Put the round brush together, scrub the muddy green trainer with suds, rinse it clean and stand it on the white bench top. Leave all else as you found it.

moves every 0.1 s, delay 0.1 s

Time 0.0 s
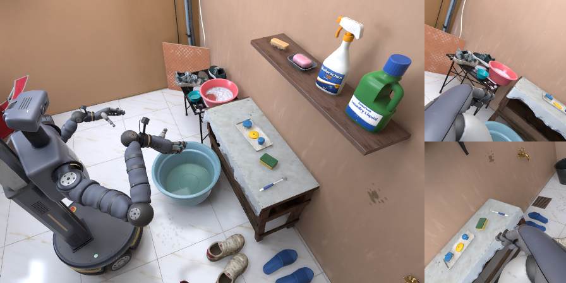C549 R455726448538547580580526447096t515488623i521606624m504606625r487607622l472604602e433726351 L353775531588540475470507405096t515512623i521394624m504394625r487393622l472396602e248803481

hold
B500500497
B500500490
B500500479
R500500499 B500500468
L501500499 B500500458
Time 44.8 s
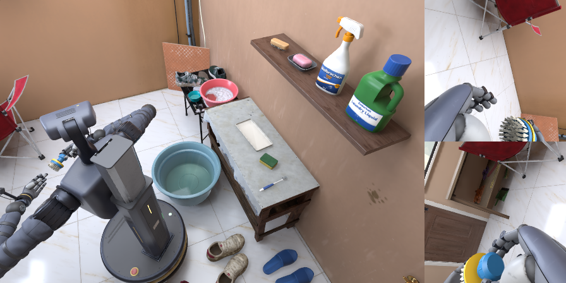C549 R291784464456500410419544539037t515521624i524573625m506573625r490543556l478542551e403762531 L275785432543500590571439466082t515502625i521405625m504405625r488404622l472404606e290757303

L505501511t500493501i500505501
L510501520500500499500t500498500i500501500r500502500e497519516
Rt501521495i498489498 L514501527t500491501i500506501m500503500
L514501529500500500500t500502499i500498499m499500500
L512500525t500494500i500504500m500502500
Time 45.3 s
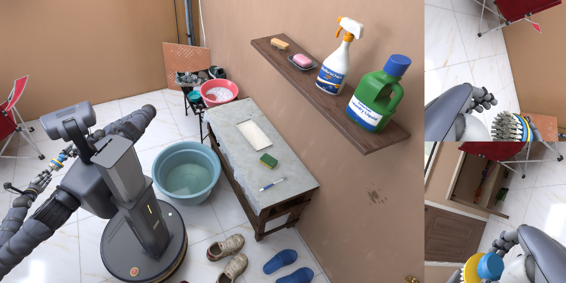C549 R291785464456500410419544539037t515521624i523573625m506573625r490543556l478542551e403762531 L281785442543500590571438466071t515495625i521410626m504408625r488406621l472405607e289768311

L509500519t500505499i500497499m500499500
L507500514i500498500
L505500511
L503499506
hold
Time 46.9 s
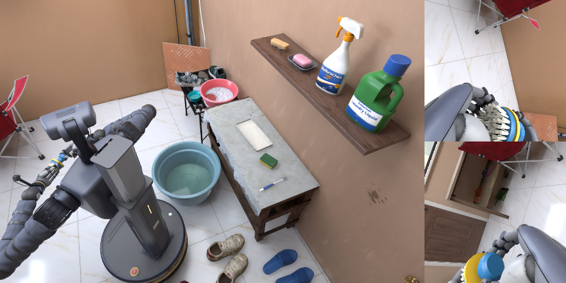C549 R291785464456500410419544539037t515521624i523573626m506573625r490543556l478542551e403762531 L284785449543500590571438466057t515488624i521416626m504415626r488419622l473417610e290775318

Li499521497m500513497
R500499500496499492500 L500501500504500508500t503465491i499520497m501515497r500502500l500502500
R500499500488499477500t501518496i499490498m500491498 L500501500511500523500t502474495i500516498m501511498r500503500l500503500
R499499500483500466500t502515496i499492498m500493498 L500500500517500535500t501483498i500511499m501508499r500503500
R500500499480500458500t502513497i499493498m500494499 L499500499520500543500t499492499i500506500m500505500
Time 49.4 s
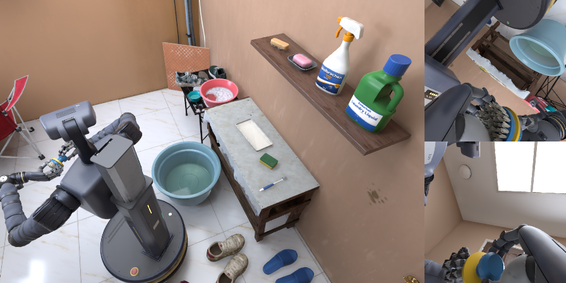C549 R291784463457500410490401505037t516521624i524573625m506573626r490543556l478542551e375770524 L284785449543500590423447536056t515488624i521417625m504416625r488422622l473420610e287784350

R500499500476501451500t502517496e532489515 L500500500523500550500m500505499
R500499500476500451500t502518496 L501500499523500549500t500488499
R500499500476500451500 L501501499523500549500t500485498i500506499m500506499e514509472
R500499500477501450500t502520495 L501501500524500550500t500483498i499507500
R500499501477501451500 L501501500523500549500
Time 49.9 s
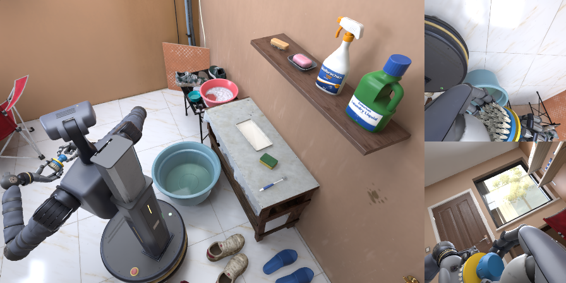C549 R291785463457500410419457539037t515520624i523572625m506572626r490543556l478542551e391762531 L284785450543500590501400499056t516489624i521418625m504417625r488422622l473420610e292786336

R500498500480500458500 L501500499520500542500t499487499i499505500m500505500
R499499500483500465500i499491498m500491497e510484506 L501501499517500535500t498489499
R499500501485501468500 L500502499515500531500t498488499
R500500500490500478500t504521495i499490498 L500502500510499522500m501506499
R501499500496500491500 L500501500504499509500
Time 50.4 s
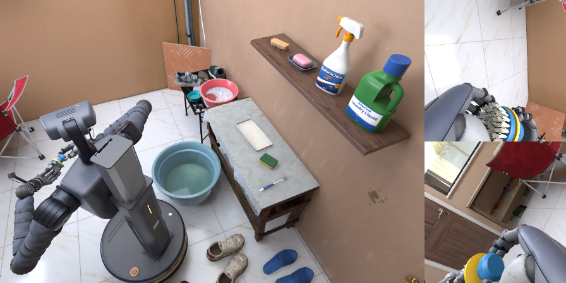C549 R291784463457500410413525542037t514521624i523572625m506573625r490543556l478542551e397755534 L284785449544500590559424472056t515488624i521417626m504416626r488422622l473420610e301791326

Rt504522495i499489498m500490497
R500500500500500500500
R500500500t503521495
hold
hold
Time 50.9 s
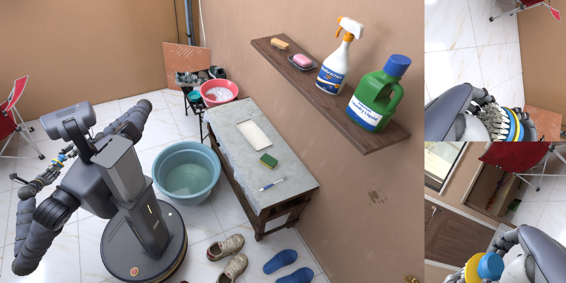C549 R291785463457500410413526542036t515521624i523573626m506573625r490543556l478542551e397755534 L284785449543500590559425471056t515488624i521417625m504416626r488422622l473420610e301791325

Rt503518496i499490498m500491498
Rt501508499i499496499m500496499
Rt500499500i500501500m500501500
Rt500498500i500502500m500502500
Rt500497500i500503500m500503500
Rt500496500i500503500m500503500 Lt501487499
R500500500t501493500i500506500m500506500r500499502l500499501
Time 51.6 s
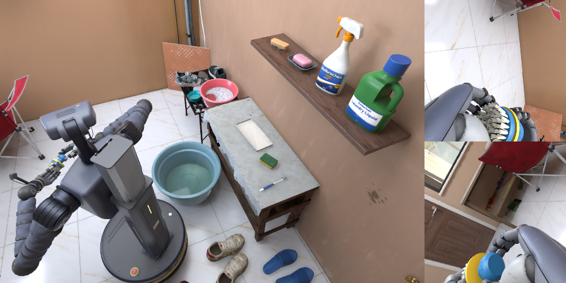C549 R291784463457500410413526542042t514519624i523576626m506576626r490543556l478542551e397755534 L284785449543500590559425472056t514488624i521417625m504416626r488422622l473420610e301791325

Rr500498506l500499503
Rr500499505l500499503
Rr500499503l501498506
Rr500498503l500499503
R500500500505501509500r500498504l500500503 L500500500496500491500
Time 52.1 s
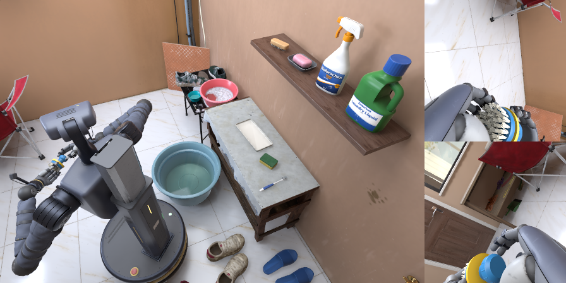C549 R291784463457500410413526542054t515512624i523581626m506582626r490541561l478540556e397755534 L284785449543500590559425472056t514488624i521417625m504416626r488422622l473420610e301791325

R499500501511500522500l500500502e494507498 L500500500490500478500t502487499
R500500501514500530500 L500499500486500470500
R500500500517500537500r500501501 L500499500482500463500
R501500499521500544500m500499500r500501501l501500501 L500499500479500456500
R501500499523499548500r500501501 L500500500477500452500
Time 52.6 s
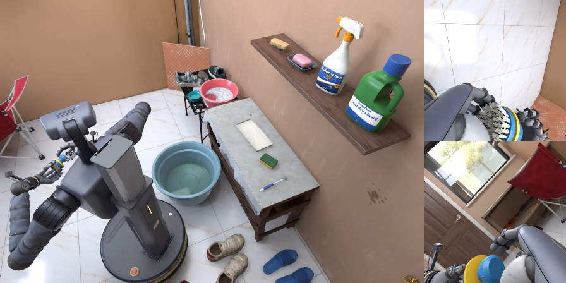C549 R290784463456500410414472542054t515512624i523581626m506582626r490540565l478539558e392762531 L284785449543500591515401493056t515488625i521417625m504416626r488422622l473420610e292787334

R500500499523499549500 L500500500477501451500
R500500499523500550500 L500500500477501450500
R501500499523500550500e467514485 L500499500476500450500e493497531
R501499499523499550500 L500500501476500450500
R500499499524499550500 L500500501477500450500
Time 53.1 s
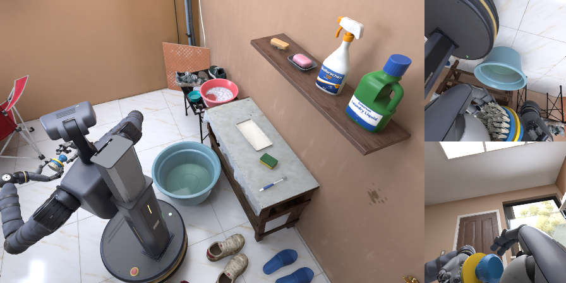C549 R291785463457500410475404512054t515512624i523581626m506581626r490540566l479539559e377771524 L284785449543501590433433532056t516488625i521417625m504416626r488422622l473420610e287784350

R500500500524500549500 L500500500477500451500
R500499500523500549500e470493492 L501499500477500451500
R500498500523499550500 L501499500477500451500
R499498500524499550500 L501500500477500450500
R499499500524500549500 L500500500477500450500
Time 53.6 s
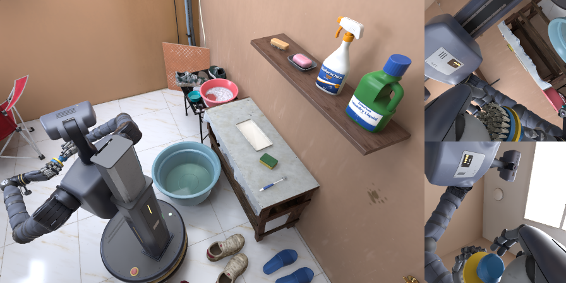C549 R291785463457500410561426471054t515512624i523581626m506581626r490540566l479539559e363767520 L284785449543501590413528541056t516488625i521417625m504416626r488422622l473420610e291788358

R500499499524500549500 L500500500477500450500
R501499500524500550500e502476513 L500500499476500451500
R501500500524500550500 L501500499476500451500
R501500500524500549500 L501499499477500450500t499487499i500506500
R500500500524500549500 L501499500477499450500
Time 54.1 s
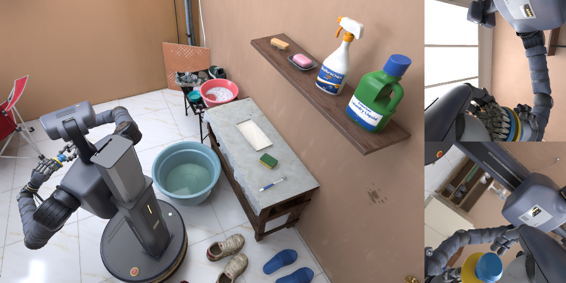C549 R291785463457500410589518457054t515512624i523581626m506581626r490540566l479539559e366757526 L284785449544501590476596511056t516488625i521417625m504416626r488422622l473420610e302798348

R500499501525500550500 L500500500476499451500
R500500500525500549500 L500500499476500451500
R500500500524500549500 L501499499477500450500
R501500501524500549500 L501499500477499450500
R501500501524500549500e534494508 L501499500476499451500
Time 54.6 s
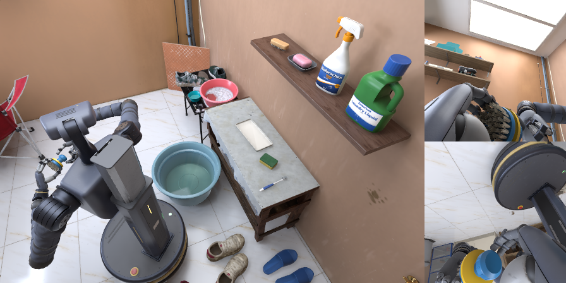C549 R291785463457500410533593484054t515512624i523581626m506581626r490540566l479539559e382752533 L284785449544499590562573471056t515488625i521417626m504416626r488422622l473420610e311798328

R500500500524500549500 L502499500476500451500
R500500500524500549500 L501499500476500451500
R500501501523500549500 L500499500476500451500
R500501501522501547500 L500500499477500454500e460460491
R500501500520501542500 L500501499479500458500
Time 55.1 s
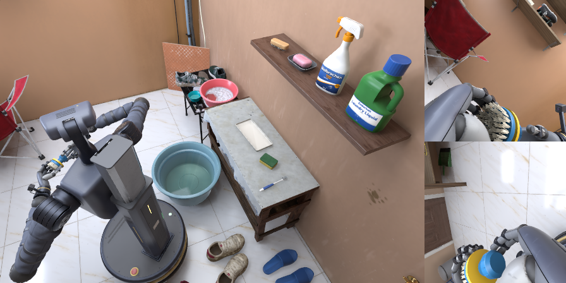C549 R291784463457500410446580526054t515512624i523581626m506581626r490540566l479539559e397754534 L284785450543499590588481457056t514488625i521417626m504416626r488422622l473420610e297783317

R501500499517500536500 L499500499482500464500
R501501500510500522500 L500499500489500478500
hold
L500500500t502487499
hold
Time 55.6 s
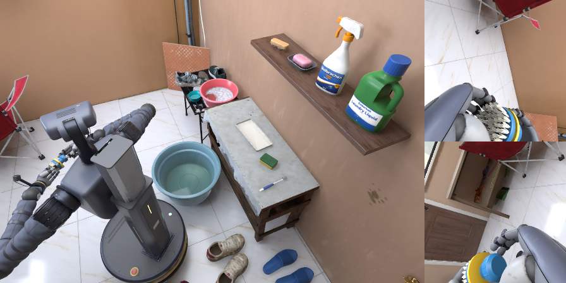C549 R291784463457500410419544539054t515512624i523581626m506581626r490540566l479539559e402761531 L284785449543500590571438466056t514488625i521417626m504416626r488422622l473420610e289774318

R500501500500500500500
L500499500500500500500m500507499
Rt500509500i500492500m500494500 Li500507499
Rt500511500i500489500
Rt500505500i500495500m500494500 L500500500
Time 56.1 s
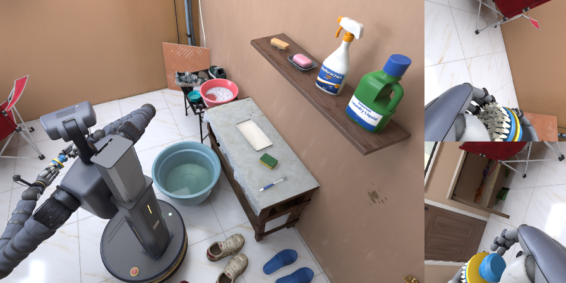C549 R291784463457500410419544539047t515516624i523578626m506578626r490540566l479539559e402761531 L284785449543500590571438466056t515488625i521417625m504416626r488422622l473420610e289774318

Rt500503500i500496500
Rt500505499i500495499m500496499 Lt501488499i500505500m500506499
Rt502523494i499486497m500488496r500500498l500500498 Lt501489499
Rt503537486i498480494m500480492r500500497
Rt504540484i498479493m500479492l501500497
R500500500496500492500t503538486i497479494r500500497 L500500500504500508500t501488499
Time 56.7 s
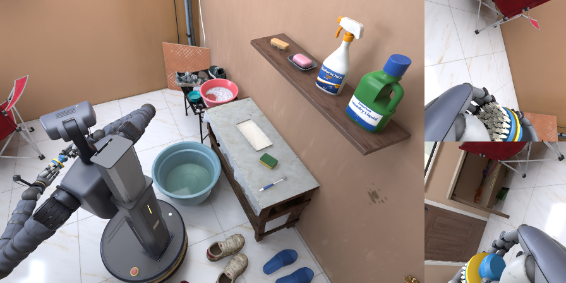C549 R291785463457500410419544539035t516523624i524571625m506574625r490540564l479540557e402761531 L284785449543500590571438466056t515488625i522417625m504416626r488422622l473420610e289774318

R500500500489500478500t503534488i497481495m499480494r500500497l501501498 L500500500511500522500
R500499500484500467500t503529491i497484496m499484495l500500498e483470510 L500500500516500533500
R500500500481500459500t503522494i498488497m499488497r500500497l500500498 L499499500520500541500
R501500499478500453500t503515496i499492498m500491497l500500498 L499499500522500547500
R501500499476499450500t502510498i499494499m500493498r500501497l500501498 L500500500523499549500
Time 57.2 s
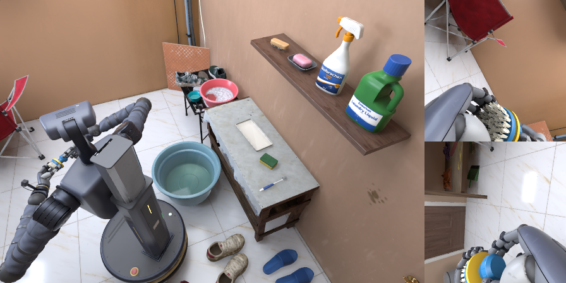C549 R290785464456500410454586523035t515522624i524570625m506574626r490540560l479540554e393751535 L284785450544500590589492456056t516489625i522417625m504417625r488422622l473420610e303788319

R501499498476499450500t501507499i499495499m500495499l500501498 L499501499524499549500
R501499498476499450500t500509499i499494499m500494499r500501498l500501498 L499501500525499549500e524530532
R501499499476499450500t500516497i499492499m500492498r500501499e464501493 L499501500525499550500t498487499i499504500m501504499
R501499499476499451500t501521495i499490498m499490497l500501499 L500500501524499550500
R501499499476499451500t501519495r499501499 L499499501524500550500
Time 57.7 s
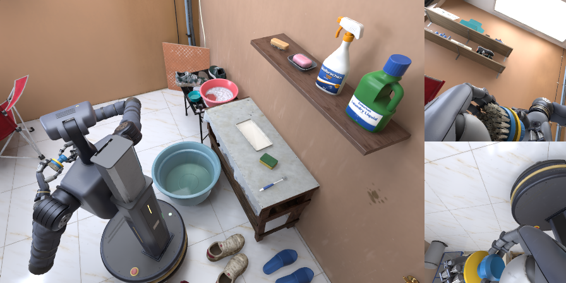C549 R291785463456501410542588480036t516522624i524571626m507574626r490541557l478541551e376751532 L284785449543500590553581474056t517488625i521417625m504417625r488422622l473420610e312801335

R501500499476500450500t501517496m499489497r499501499 L499499501524500550500t497487499i500506500m500506499
R501500499476500450500t501515497m500489497 L499499501524500550500t497486498i500508499m500507498
R501499499475499451500t501516497r500501499e475514484 L499499501524500550500t496485498i500510500m500508499
R501498499475499451500 L499499501523501550500t496486498i499509499
R500498499476500451500t500516496i498491498m500491497 L498499501523500550500t497488499i499508500m501507500
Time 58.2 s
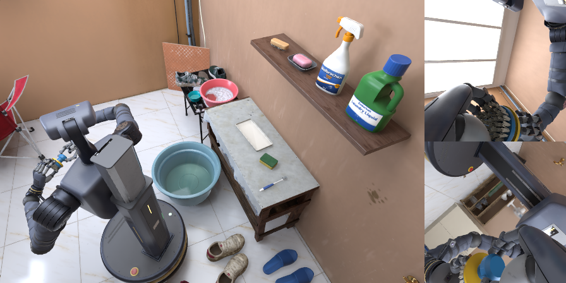C549 R291785463457500410590507457036t516521624i525570625m506573626r490542556l478542551e362759524 L284785449543499590467593517056t516487625i522416625m504415625r488422622l473420610e300796354

R501499499476500451500t500515497i498493499m500493498 L499499501523500551500t499489499r500502500
R501499499476500451500t500513497i499494499m500494498 L500499501523500551500t500490499i500507500m501506500
R501500499476500450500 L499498500523500551500m500507499
R500500499476500450500t501512498i499494499e517514501 L500498500523500550500t500485498i500508499m500507499
R500500500476500451500t501513498 L500498500523501550500t500483498
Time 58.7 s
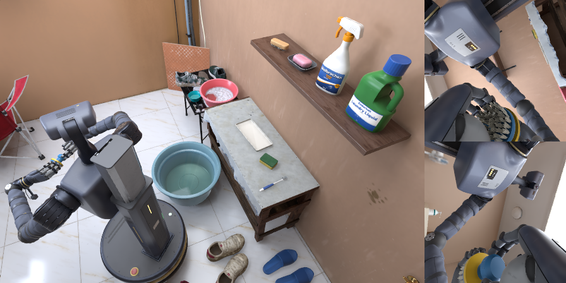C549 R291785463457501410553419474036t515521624i525570626m506574626r490543556l478542551e365769521 L284785449542500591411517542056t515489625i521418626m504417625r488423622l473420610e289787357

R500499500476501451500t501514497i498493498m500492498 L501499500523501550500i500506499
R500499500476501450500e531500511 L501499500523501550500t500483498i500505500
R500499501476501450500t501513497m500493498 L502499500524501550500t500485498i499504500m501505499e502500478
R499499501476501450500t501516497 L502499500524501550500t500486499
R499500500476501450500t501519496i499492498m499492498 L502500500523500550500t499487499m500505499
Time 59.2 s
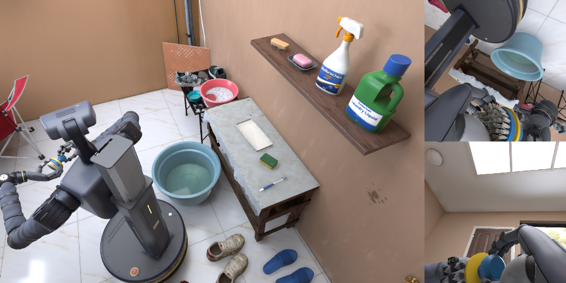C549 R291784463457500410466408516036t516520624i524569625m507573625r490543556l478542551e381768527 L284785449543500590440426528056t515489624i521418626m504417625r488424622l473420610e288785346

R500499500476500451500t501522495i499491498m499491498e528481514 L501499500523500550500t499488499i500504500
R500499500476500451500t502522495 L501499500524501550500
R499500500477501451500t503520495 L501499500524501549500t498488499
R500500500480501457500t503519496i499492498m500491497 L502499499521500543500e523513475
R500500500484500465500t503517496i499493498m500492497 L502499499517500535500t498487499i499506500
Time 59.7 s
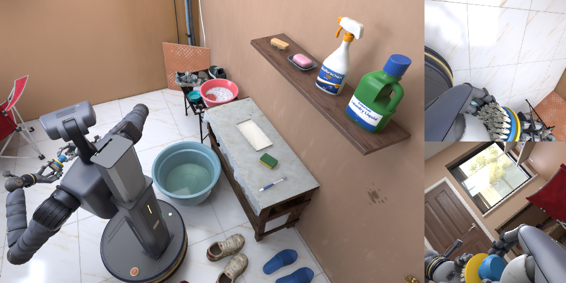C549 R291784463457499410411482543035t515521624i524569625m506573626r490543556l478542551e395758533 L284785449543501590524404489057t516489624i521417626m504417625r488424622l473420610e297789331

R499500501486500470500t503516497m500492498 L501499500515500530500
R499500501487500472500m500493498e504486505 L500500500512500523500
R501500500488500473500t503518496m500492498 L501500500507499512500
R501500499488500474500e484462509 Lt499485498i500506499m501506499
R500500499487500474500t505519496i498491498m500490497
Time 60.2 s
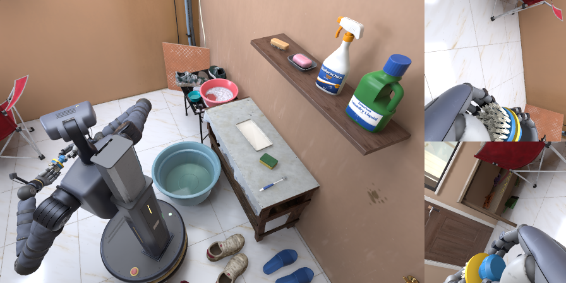C549 R291784463457500410417540539036t513521624i524570625m506574626r490543556l478542551e394747536 L284785449543500590560425472056t515489624i521417626m503417625r487423622l473420610e303793326

R499500500487500472500t506519496m500489497
R500500500486500470500t507519496 Lt498486499
R500499500485500468500 Lt497487499i500505500m501504500
R500499500487500472500t508518496e483469497 Lt495488499
R499498501493500485500 Lt495489499i500501500
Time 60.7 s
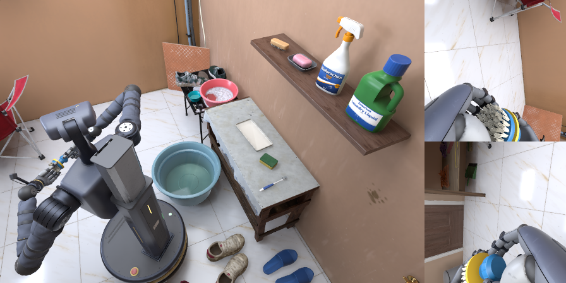C549 R291785462457500410451584523035t512522624i524570625m507575626r490543556l478542551e383725536 L284785449543500590559425472055t518489625i521420625m504417625r487422622l473420610e303793326

R500499501498500495500t506515497i499492499m499490498 Lt496491499i500499500m501503499
R500499500t503512498i499495499 Lt498495500i500497500m500502500r501501500
Rt500507498m499492498 Lt500495500r501502499
Rt499504499i500498499m500493498 Lt500492500i500501500
Rt499502500i500499500m500494499 Lt500487499i500505500m500503499
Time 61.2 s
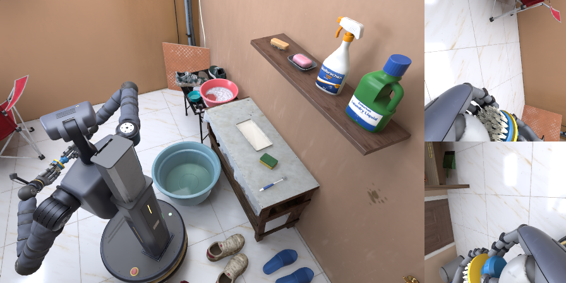C549 R291785463456500410458589521030t518526624i523567625m506575626r490543556l478542551e382724536 L284785449543500590559425471058t515490625i521417625m504417626r487422622l473420610e303793326

Rt498501500i501500500m500495499r500500502l501499501 Lt500480498i500508500m500505499r500502500
Rt499501500i500499500m500497500r500500501l500500501 Lt501470495i500512499m500508499r500504500
Rt500501500i500499500m500499500r500500499l500501500 Lt502466493i500513498m500509498
Rt501499500i499501500m500501500r500500499l500501499 Lt501470494i500511498r501505499
Rt500497500i499502500m500502500r500500499 Lt500477496i500508499m500508499l500502500
Rt500495500i499503500m500503500 Lt500484498i499505499m500506499r501504499
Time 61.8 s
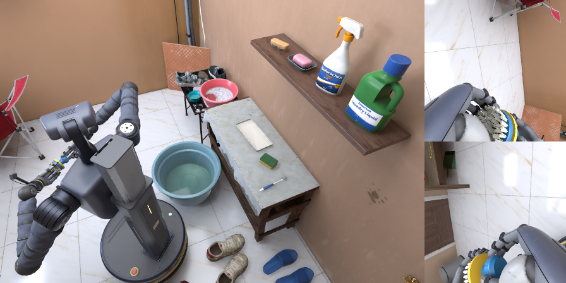C549 R291785463456500410458589520034t518525624i524569626m506578626r490542556l478542551e382725536 L284785449543500590559425471053t515488625i521421625m504417625r487422622l473420610e303793326

Rt499492500i500509500m500505499r500499502l500499501 Lt499486499i499504500m500505500r501502500
Rt498490500i500514499m500508499l501497503 Lt499488499i500503500
Rt498491500r500498506l501497504 Li500503500m500505499
Rt498494500i500505500m500501500l500499504 Lt500486499i500505500m500506499
Rm500497500l500499503 Lt500485498
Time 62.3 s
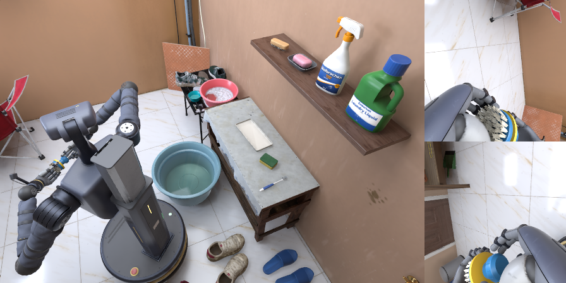C549 R291784463456500410458589520057t516513624i523584625m506587625r490541560l479539554e382724536 L284785449543500590560425472055t515488625i521420625m504417626r488421622l473422610e303793326

R501501499500501500500m500496500r500500502 Lt500484498i500506499m500507499r500504499
R505504496499504500500r500500502l501500502
R507504495499505501500r500500502l501500502
R505502497r500500502
R501501499500501500500r500500502l500500502
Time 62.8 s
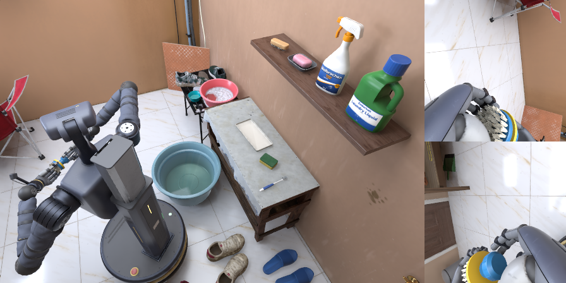C549 R292786461452499412458588522056t515511624i523583626m506583625r490540564l479539558e382724536 L284785449543500590560425472054t515488625i521420625m504417625r487421621l473422610e303793326

Rr500500502
hold
R500500500 L499500500495500491500
R500502501 L499502501485500472500
R499503501502500506500 L498502501477499457500
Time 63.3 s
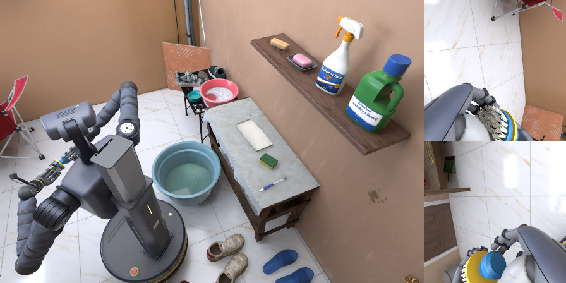C549 R292786461452499412459588522056t515511624i523583626m506583625r490540566l478539559e382724536 L284785449543501590552418476054t515488625i521420625m504417625r487421621l473422610e299791329

R499503501509500518500 L499502501474499452500
R501501500514500527500 L500502500473500451500
R501499500516501530500 L501503500473500451500
R500499500517501531500 L501503500473500451500
R500500500517501531500 L501503499473499451500e492494533
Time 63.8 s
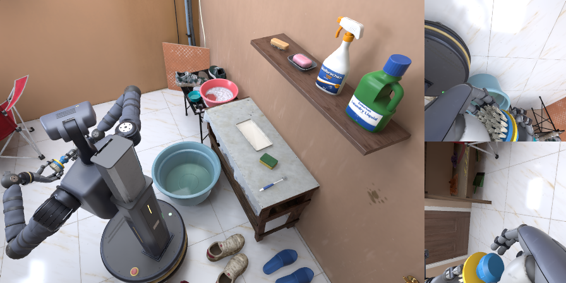C549 R292787462452498412429560538056t515511624i523583626m506583625r490540566l478539559e386736537 L284787450544506590468408522054t515488625i521420625m504417625r487421621l473422610e288784346

R501500499516501530500 L501502499474499451500
R501500499516500530500 L503502499474499451500
R500500500516500530500e489518495 L503501499474500452500
R500500500516501531500 L503501499474500452500
R500500499516501531500 L503500499474499452500
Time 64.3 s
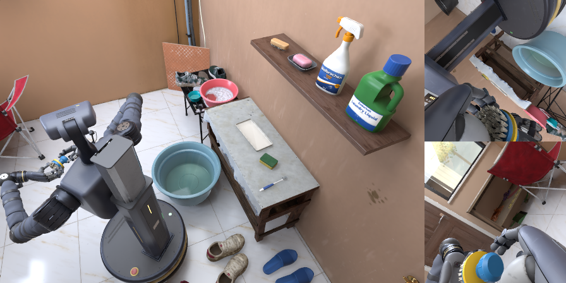C549 R292787462452498412412500548056t515511624i523583626m506583625r490540566l478539559e383746535 L285788449549507587415485550054t516488625i521420625m504417625r487421621l473422610e287785360

R500500499516501531500 L503500498474499452500
R500500500516500530500e484515492 L503499498474499452500
R500500500517500530500 L503499498473499451500t498484498i499506500r502503500
R500500499517501530500 L503498499474499451500
R500500499516501530500e483513491 L502497499474499451500
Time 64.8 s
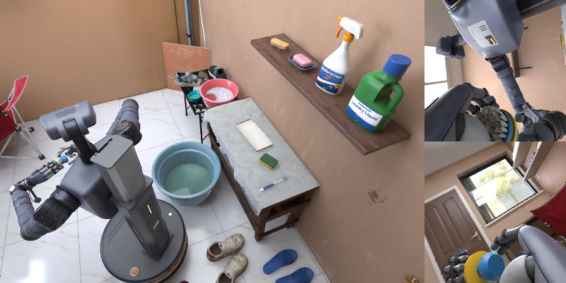C549 R292787461452499412430440539056t515511624i523583626m506583625r490540566l478539559e376755531 L286788448553504585444577531054t516488625i521420625m504417625r488421621l473422610e297793359

R500499500516500531500 L501496499474499452500
R500499500516500531500 L501496498474499452500
R500500500516500530500e483507491 L501496499474498451500t499483498e530514459
R500500500516501530500 L501496499473498451500e527508457
R500500500516501530500 L499496500474499452500
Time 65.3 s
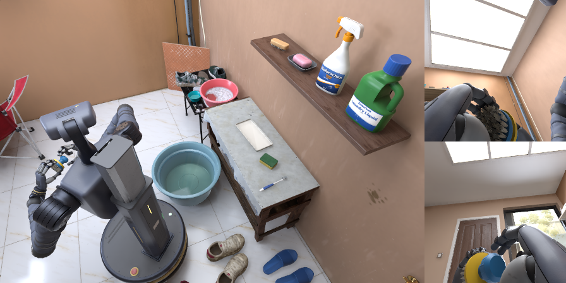C549 R292787462452498412476404515056t515511624i523583626m506583625r490540566l478539559e367759526 L287786448552498586528595485054t515488625i521420625m504417625r488421622l473422610e311801339

R500500499516500530500 L499496500474499452500
R500500500514500524500 L500498500478499461500
R500500500507500513500 L501499500488499479500
hold
R499500500
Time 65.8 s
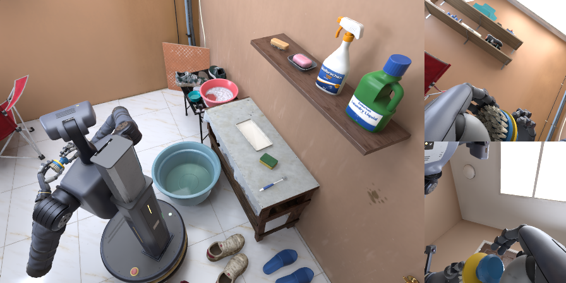C549 R292787461452498412516401494056t515511624i523583626m506583625r490540566l478539559e363760524 L286785448549496587577549460054t515488625i521420625m504417625r488421622l473422610e312798325

Lt500484498i500505499
hold
hold
L500498500t500483498i499506500
Lt500481498
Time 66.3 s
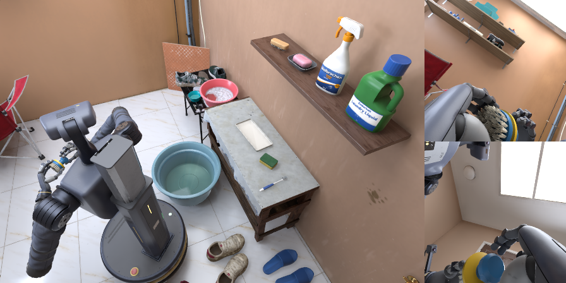C549 R292787461452498412516401494056t515511624i523583626m506583625r490540566l478539559e362760524 L286785448548496587577550460054t515488625i521420625m504417625r488421622l473422610e312798325

Li499507500r500504499
Lt500482498
Lt500483498i500506499
Rt500501500m500499500 Lt500484498i500505499r501503500
Rt500509500i501491500m500491500 Lt500485498
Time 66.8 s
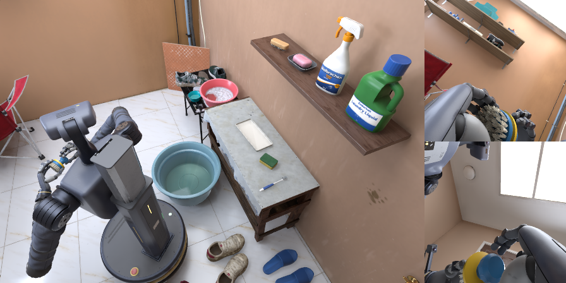C549 R292787461452498412515401494056t515511624i523583626m506583625r490540566l478539559e362760524 L286785448548496587577550460054t515488625i521420625m504417625r487421621l473422610e312798325

Rt500511500i501488500m500488500
Rt500502500i500496500m500496500
Rt500512498i499496499m500495498r500500499l500500499 Lt500483498
Rt502527493i498490497m500490496r500500497l501500497 Lt500482498i500506500
Rt504543484i498479495m500480493 Lt500481498
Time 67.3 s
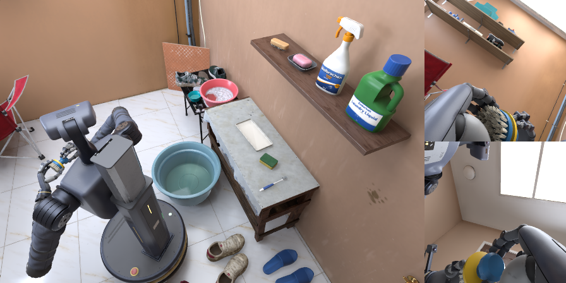C549 R292787462452498412515401494039t515520624i523574625m506574625r490540566l478539559e362760524 L286785448548496587577550460054t515488625i521420625m504417625r488421622l473422610e312798325

Rt504541483i498479494m500479492r500500497
Rt504541483i498478494m499478492r500500497l501500498 Lt500482498
R501499500494500489500t504540484l501500498e503498503 Lt500483498
R501499500485500472500t503537486i498481495m499480493r500500497l500500498 Lt500484498i499505499
R500499500478499460500t504532489i498485496m500484495r500500497l500500498 Lt498486498
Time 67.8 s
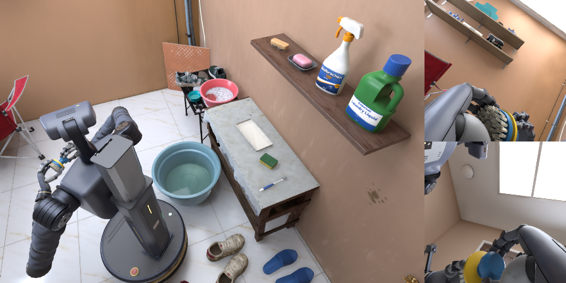C549 R292787461452498412504400500035t513522624i524572625m505573625r490540561l479539555e365759525 L286785448548496587577550460054t517488625i521420626m504417625r488421622l473422610e312798325

R500499500476499457500t507525493i498489498m500488497l500500498e522492512 Lt496487498
R500500501482500467500t509518496i499493499m500491498r500501497l500501498 Lt493488498m501506499
R500500500492500484500t512513498i499496500m500493499l500501498 Lt491490499i500503500r501502500
Rt512510499i499498500m499494499 Lt491493499i501500500m501504499r501502500
Rt510508499i499499499m499495499r499501499l500501499 Lt493496500i501497501r501501500
